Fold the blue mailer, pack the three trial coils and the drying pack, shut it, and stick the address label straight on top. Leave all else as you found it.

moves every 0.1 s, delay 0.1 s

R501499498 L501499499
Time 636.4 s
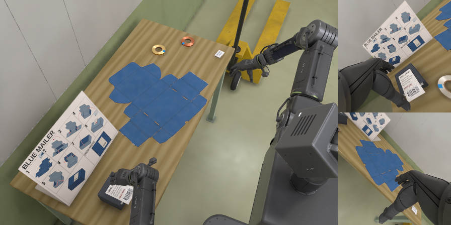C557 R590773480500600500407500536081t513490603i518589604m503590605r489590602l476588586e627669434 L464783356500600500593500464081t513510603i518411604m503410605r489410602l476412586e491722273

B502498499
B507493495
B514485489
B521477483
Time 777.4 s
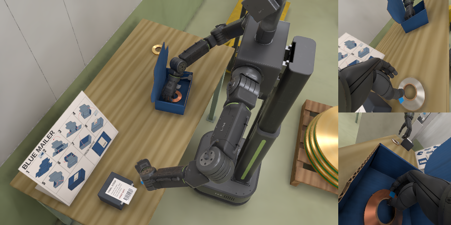C557 R508831489503600493448496415014t511521604i518548604m504547606r489545602l477546592e575775557 L481816380503600506544504410038t513486604i518436606m503435605r490435602l477433592e542723347

hold
R501501501
Rt501521493i500492497m500490495r501497499
Rt500502500i500499500m500499500r501500500
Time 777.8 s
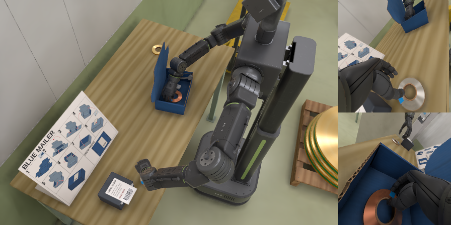C557 R508831489502600494448496414014t512521604i517548604m504547606r489544602l477546592e575775557 L481816380503600506544504410038t513486604i518436606m503435605r490435602l477433592e542723347

Rt499499500i500501500m500501500r500501500l500501500
R501499501t499499500i500502500m501502500r500502500l500502500
R502491502t499499499i500502500m501503500r499503500l500503500
R503473506t499498499i500502500m500503500r500503500l500504500
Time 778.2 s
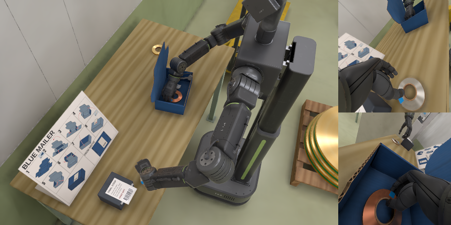C557 R508831489503600494448496415019t512518605i518550604m504549606r490545602l477547592e575775557 L481816380503600506544504410038t513486604i518436606m503435605r490435602l477433592e542723347

R504454509t500495499i500509500m500512499r500510500l500511500
R505443512t501493500i500515501m500513499r500514500l500516500
R508444520500502500500t501496500i500512501m500512499r500512500
R511453536501506500500t501499501i500505501m500506500r500510500l500509500
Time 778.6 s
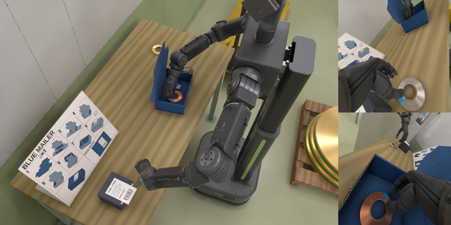C557 R509816492502600494448496415036t512513604i518562605m504561605r489557602l477561592e575770564 L481815380503600506544504410038t513486604i518436606m503435605r490435602l477433592e542723347

R516467555501510500500i500501500r500506500
R519481570501514500500t500501500
R522492579500516500500t500501500
R522498583501517500500
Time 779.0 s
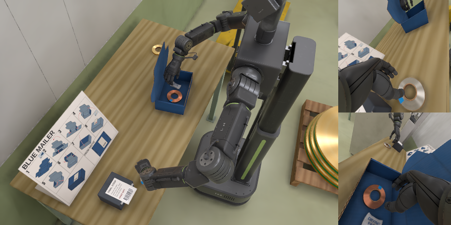C557 R512805506501600494440496420039t512513605i518564605m504565605r489564602l477566592e583764574 L481816380503600506544504410038t513486604i518436606m503435605r490435602l477433592e542723347

R522500583501517500500
R521500583501518500500
R516501582501519500500
R506503583501520500500
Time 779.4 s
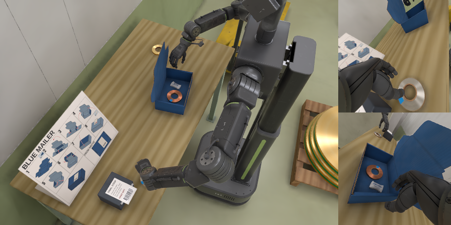C557 R519805535500600495425496434038t512514604i518565605m504565605r489565602l477566592e602753585 L481815380503600506544504410038t513486604i518436606m503435605r490435602l477433592e542723347

R489507580501521500500
R470511573500522500500
R453515564500522500500e470515493
R442517556500522500500
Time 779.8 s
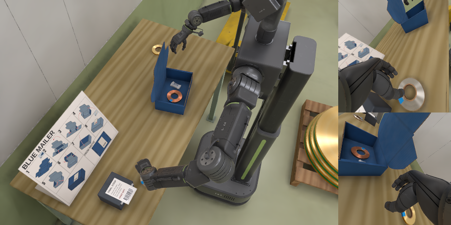C557 R517807562499600495411497454038t512514604i518565605m504565605r489565602l477566592e608747588 L482815380503600506544504410038t513486604i518436606m503435605r490435602l477433592e542723347

R438517549500521500500
R442516542500519501500
R451514534500516501500
R465510524500511501500
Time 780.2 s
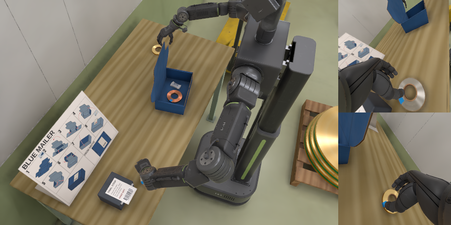C557 R495814582498600494402496480038t512514604i518565605m504565605r489565602l477566592e589755582 L481815380503600506544504410038t513486604i518436606m503435605r490435602l477433592e542723347

R478506514500507501500
R489502506
hold
R499500499501501500500
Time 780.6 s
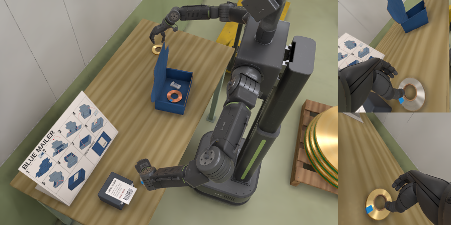C557 R487816587496600494401496488038t512514604i518565605m504565605r489565602l477566592e582756579 L481815380503600506544504410038t513486604i518436606m503435605r490435602l477433592e542723347

hold
hold
hold
R495510499500499500500t500503500m500499500l500499500
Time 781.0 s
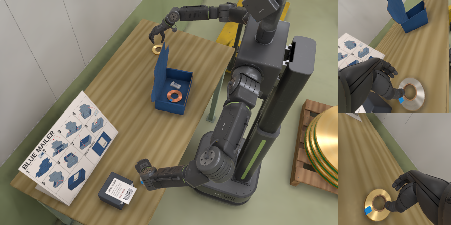C557 R487816587497600495401496489038t512514604i518565605m504565605r489565602l477566592e582756579 L481815380503600506544504410038t513486604i518436606m503435605r490435602l477433592e542723347

R489521497t501508499i500497500m500498500
R485530496t500501500i500499500m500499500
R484532496
R489532498
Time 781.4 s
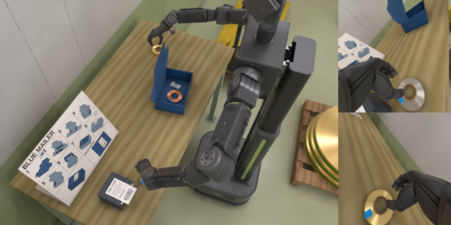C557 R484822586497600494401496488032t513518604i518563605m504563605r489565602l477566592e577759575 L481815380503600506544504410038t513486604i518436606m503435605r490435602l477433592e542723347

R495530499t500498500
R500521499
hold
hold
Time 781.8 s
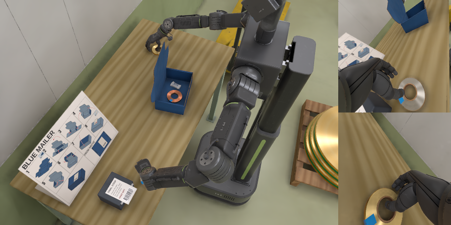C557 R481831585497600494401496488036t512514604i518563605m504563605r489565602l477566592e569762567 L481815380503600506544504410038t513486604i518436606m503435605r490435602l477433592e542723347

hold
hold
Rt500502500i500498500m500497500r500497500l500498500
R502503500500499501500t500504500i500496500m500495500r500495500l500496500
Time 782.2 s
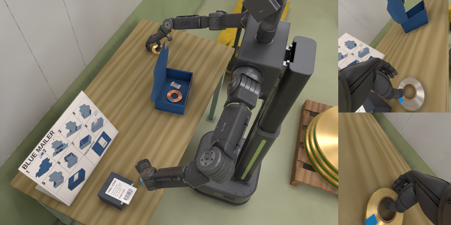C557 R481832585497600495401497488036t512515604i518563605m504563605r489565602l477566592e568761567 L481816380503600506544504410038t513486604i518436606m503435605r490435602l477433592e542723347

Ri500496500r500495500l500495500
Ri500496500m500495500r500494500l500495500
Rt500504500i500496500m500495500r500494500l500495500
Ri500496500m500495500r500494500l500495500
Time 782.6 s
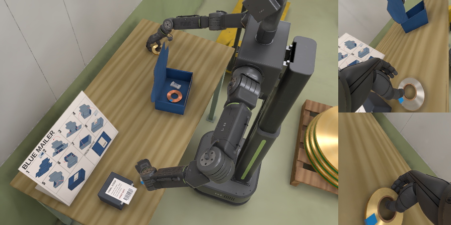C557 R481832585497600495401496487030t513516604i518559605m504558605r489559602l477560592e568762567 L482815380503600506544504410038t513486604i518436606m503435605r490435602l477433592e542723347

Rt500499500i500496500m500495500r500494500l500495500
Ri500496500m500499500r500494500l500495500
Ri500496500r500494500l500494500
Ri500496501r500494500l500494500
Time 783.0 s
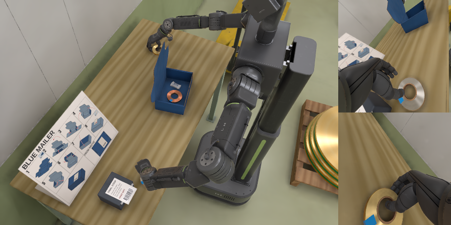C557 R481832585497600495401496487026t513515604i518554605m504553605r489550602l477553592e568762567 L481816380503600506544504410038t513486604i518436606m503435605r490435602l477433592e542723347

Ri500496500r500494500l500494500
Ri500494500r500494500l500494500
Ri500493500
Ri500494500l501497500
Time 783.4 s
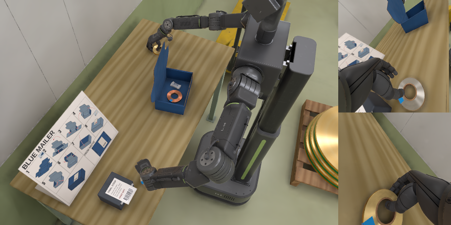C557 R481832585497600495401496487024t513515604i518548606m504554605r489544603l476546592e568762567 L481815380503600506544504410038t513486604i518436606m503435605r490435602l477433592e542723347

Rt500503501m500499500r500501499l501501500
Rt501518497i499492496m500495498
Rt503532490i499485492m500492497
Rt505541483i498480489m500490496
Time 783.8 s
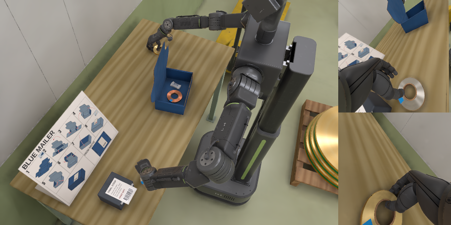C557 R481832585497600495401496487019t512517604i517545606m504551604r489543602l477546592e569762567 L482815380503600506544504410038t513486604i518436606m503435605r490435602l477433592e542723347

Rt505537484i500478488
R501499500t505538483i500472487m500491497r500497500l500496500
R501493499i498472486r500496500
R501478500r501495498
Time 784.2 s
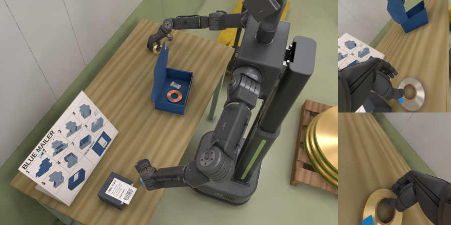C557 R481832585497600495401496487014t512521604i518547607m503548604r489544602l477544592e569762568 L481816380503600506544504410038t513486604i518436606m503435605r490435602l477433592e542723347

R503463499m501491496r502493497
R514452493500497500500e531484530
R528452484500493500500m501492496r501495498e541483533
R545461474500488500500e552483533
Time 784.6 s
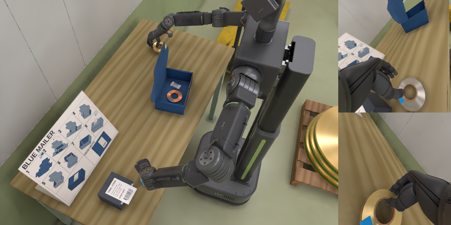C557 R483820584496600495401496485014t513520604i518546607m504546604r490542602l477542592e579758577 L481815380503600506544504410038t513486604i518436606m503435605r490435602l477433592e542723347

R556471466500485500500e556485528
R564479461500482499500e557482524
R565481459501481499500e553479520
R563482455501481499500e546476516
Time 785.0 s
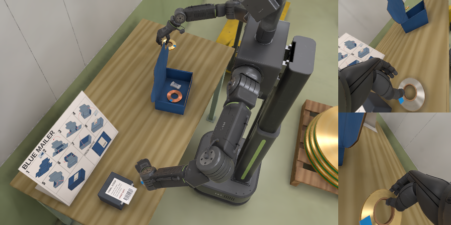C557 R501811573497600496405495469014t513520604i518546607m504546604r489541602l477542592e599752586 L481815380503600506544504410038t513486604i518436606m503435605r490435602l477433592e542723347

R557484450500480499500e537478512
R544486440499480498500e521487506
R528489433499480498500e503500500
R509492427499482498500e484516493
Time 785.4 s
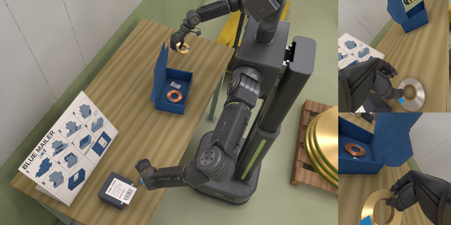C557 R517806559498600496413496451014t513520604i518546607m504546604r489541602l477542592e608746589 L482815380503600506544504410038t513486604i518436606m503435605r490435602l477433592e542723347

R495496424499483499500e469527487
R487497423499484499500e459532481
R484497424499484500500e453532476
R483497424499485500500e450530472
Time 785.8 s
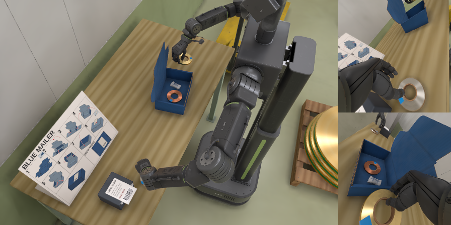C557 R518805534500600496425497434014t513520604i518546607m504546604r489541602l477542592e600753585 L481815380503600506544504410038t513486604i518436606m503435605r490435602l477433592e542723347

R483497425499485500500
R483497425499485499500
R483499427499485499500
R486511438499487500500
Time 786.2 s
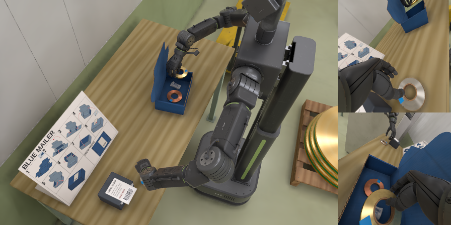C557 R511804505502600494440497420014t513520604i518546607m504546604r489541602l477542592e579765571 L481815380503600506544504410038t513486604i518436606m503435605r490435602l477433592e542723347

R489526452499490500500t503539482
R495540472
R499547488
R501544498
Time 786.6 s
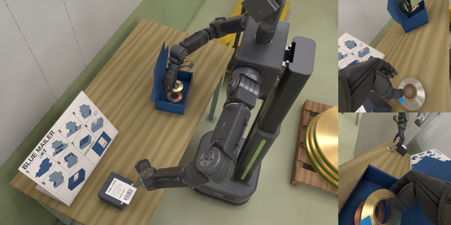C557 R507814489503600494449496414014t513520604i518546607m504546604r489541602l477542592e572771561 L481816380503600506544504410038t513486604i518436606m503435605r490435602l477433592e542723347

R502538502
R502528502
R502520501
R501511501
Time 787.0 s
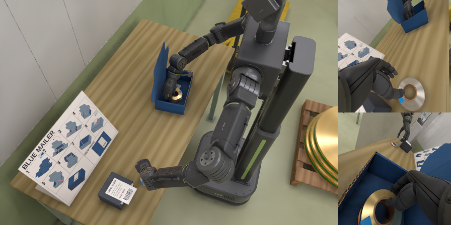C557 R507826488503600493449496414014t513520604i518546606m504546604r489541602l477542592e574774558 L481815380503600506544504410038t513486604i518436606m503435605r490435602l477433592e542723347

hold
hold
hold
Rt501522494i498486494m500496498r501498499 L500502502m500501500r500501500l500501500
Rt500501500i500499500m500499500r500499500 L500505503
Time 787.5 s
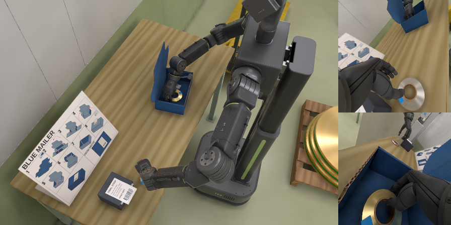C557 R507828488503600494449496414014t513520604i518546607m504546604r489542602l477542592e574774557 L481815380503600506544504410038t513486604i518436606m503435605r490435602l477433592e542723347

R501499501t500499500i501501500m500501500r500501500l500501500 L499508504
R502495501t500499500i501501500m500502500r500502500l500502500 L499509505
R503480505t500499499i501504500m500503499r500503500l500503500 L499509505t500499500
R504462508t500499499i500504500m500503500r500503500l500504500 L499508505500499500500
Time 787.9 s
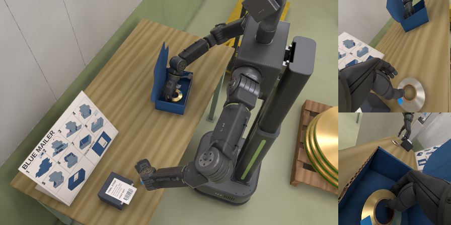C557 R508828489503600494449496414019t513516605i518547607m504548604r489543602l477543592e574774558 L481819381503600506544504410038t513486604i518436606m503436605r490435602l477434592e541726348

R505447513t500496499i500514499m500509501r500512500l500510500 L500508505
R508443518t500493500i500518498m500514501r500521500l500520500 L500508505
R512452533500502501500t500496501i500515499r500518500l500518500 L499509504
R518465549500503501500t500500501i500508499m500508501 L499509504
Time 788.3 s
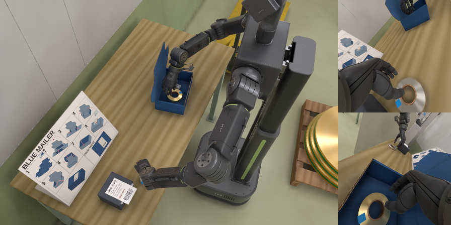C557 R509811493502600494449496414035t513512604i518560606m504559605r489559603l477558592e576768567 L480822383503600506545504411037t513485604i518436606m503436605r490435602l477434592e540729349

R522479563500505501500l500505499 L499509505
R525488571501506501500t500502500 L499508505
R526492574501506501500 L499508505
R526494575501506501500t500501500 L499509504
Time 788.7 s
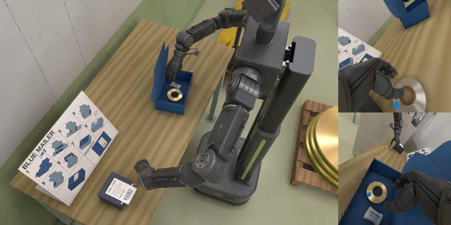C557 R516803514500600494444495417039t513513605i518565605m504565606r489565602l477566591e591759580 L479825384503600506545504411037t513485604i518436606m503436605r490435602l477434592e539733350

R526495575501506501500 L500511502
R526495575501506501500 L501513501
R526495574501507501500 L501514501
R524495570501506501500 L501514500e494509506
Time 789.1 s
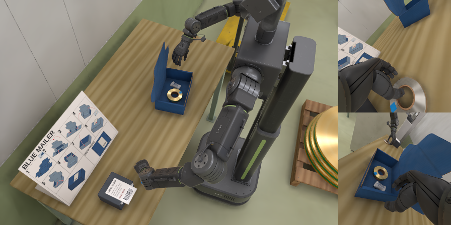C557 R523802536498600495439495421038t513514605i518565605m504565606r489565602l477567591e604750587 L479829385503600506545504411037t513485604i518436606m503436605r490435602l477434592e539735351

R517496550501505501500 L501510501e497506504
Le498502502
hold
hold
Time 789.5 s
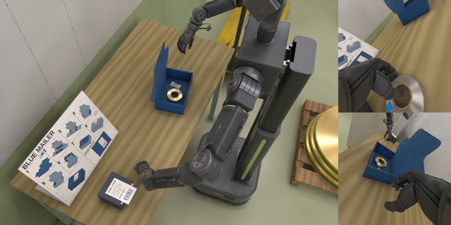C557 R530801555496600496434495425038t513514605i518565605m504565606r489565602l477567591e614740591 L479831385503600506545504411037t513485604i518436606m503436605r490435602l477434592e537737352

R500499499
Lt499498501i500504500m500503500r500503500l500503500
Lt499496501i500506500m500505500r500505500l500505500
Lt499495500i500506500m500505500r500505500
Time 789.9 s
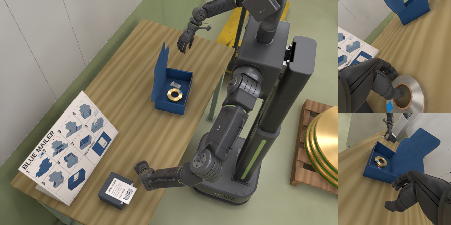C557 R529800555497600496434495425038t513514605i518565605m504565606r489565602l477567591e614740591 L479831385503600505545503411036t513485604i518437606m503437605r490436602l477435592e537737352

Lt499494500i500506500m500505500r500505500l500505500
Li500506500m500505500r500505500l500505500
L501504500t500494500i500506500m500505500r500505500l500505500
Lt500493500i500507500m500506500r500505500l500505500
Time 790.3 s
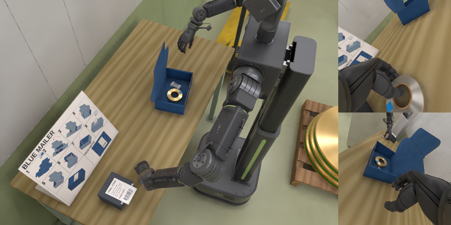C557 R530800555497600496434495425038t513514605i518565605m504565606r489565602l477567591e614740591 L479831385503600505545503411028t513484605i518444606m503443605r490443602l477441592e537737352

Lt499492500i500507500m500506500r500505500l500505500
Lt499491499i500507499m500506499r500505500l500505500
Lt499490499i500508499m500506499r500505500l500505500
Lt500493499i500502500m500506500r500505500l500505500
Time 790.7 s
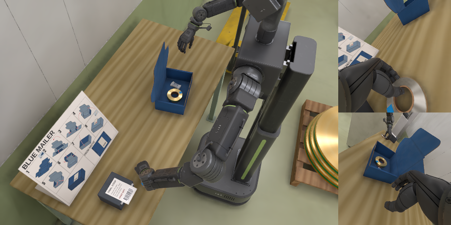C557 R530800555497600496434495425038t513514605i518565605m504565606r489565602l477567591e614740591 L479831385503600505545503411019t513483606i518452606m503451605r490450602l477448592e537737352

Lt500485497i499505498m500501499r500507500l500507500
Lt502470490i499512494m500504497
Lt504457481i498519490m501508495
L501503501t505457479i498521489m501510495
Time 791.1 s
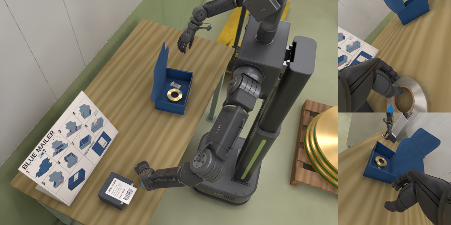C557 R530800555497600496434495425038t513514605i518565605m504565606r489565602l477567591e614740591 L479831385503600505545503411016t513481605i519453606m503451605r490456603l477455592e537737352

L501500501i497523488m501511494r501506497l500501500
L501494501m500512494r501507497
L501479501
L502463503r500505497
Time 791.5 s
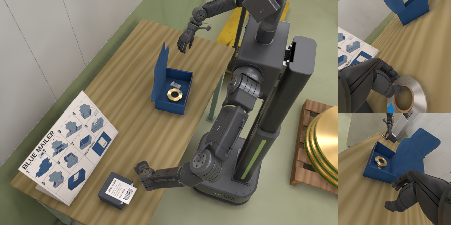C557 R529801555497600496434495425038t513514605i518565605m504565606r489565602l477567591e614740591 L479831385503600506545504411015t514479605i518452606m504451605r490457602l477456592e538736352

L505453514500502501500
L510452530500503501500
L515462549500506501500t503459480r501502499
L519474563499507500500
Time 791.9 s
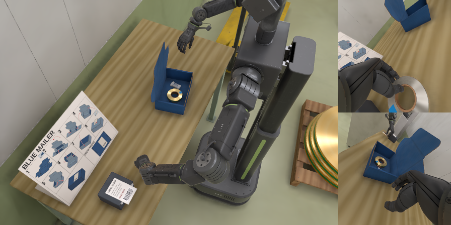C557 R529800555497600497434495425038t513514605i518565605m504565606r489565602l477567591e614739591 L481817391502600506543504410015t514479605i518452606m503452605r489459601l477456592e541725348

L521482572499509500500
L521484574499509500500
L522484574500509501500
L522485574499509501500
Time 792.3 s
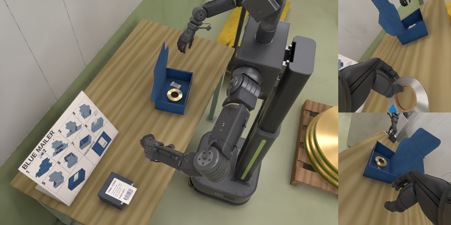C557 R529800555497600496434495425038t513514605i518565605m504565606r489565602l477567591e614739591 L487810415503600504534503406015t514479605i518452606m503452605r490459601l477456592e538728350

L522486575499508501500e477526519
L521487575499508501500e473529524
L521489575500507500500
L522491574501507500500
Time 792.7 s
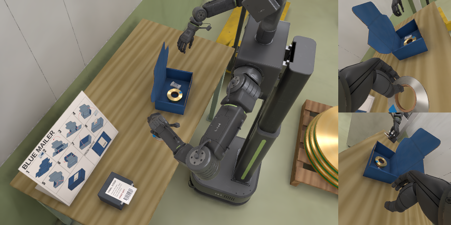C557 R529800555497600497434495425038t513514605i518565605m504565606r489565602l477567591e614739591 L494806440502600503524502403015t514479605i518452606m503452605r490459601l477456592e530738357

L522493574501506499500t502459480i498525487r500501499
L521495574501505499500
L521496575501505499500
L521497575501505500500
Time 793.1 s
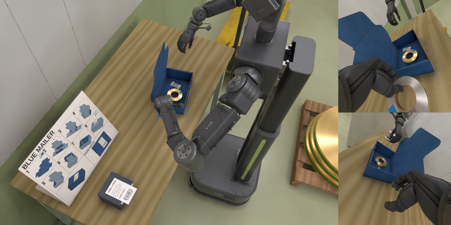C557 R529800555497600496434495425038t513514605i518565605m504565606r489565602l477567591e614739591 L501804466503600504517503402015t514479605i518452606m503452605r490458601l477456592e520751373

L522497575501505500500
L522498574501505500500
L521506568501505499500e487522565
L518516559501504499500
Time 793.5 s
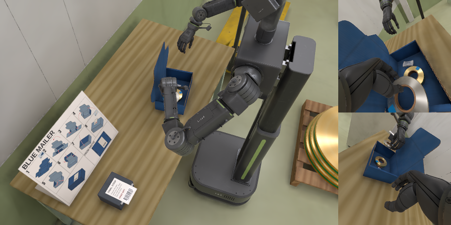C557 R529800555497600496434495425038t513514605i518565605m504565606r489565602l477567591e614739591 L508804492504600504511504401015t513479605i518452606m503452605r490458601l477456592e514762395

L512531539
L507542520
L503544504500501500500
L500538498
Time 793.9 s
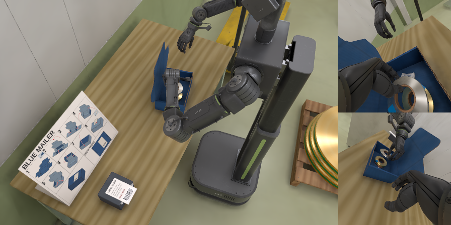C557 R529801556497600496434495425038t513514605i518565605m504565606r489565602l477567591e614739591 L512815505505600505508504400015t513479605i518452606m503452605r490458601l477456592e516768406

L500529496
L500521497
L501511498
hold
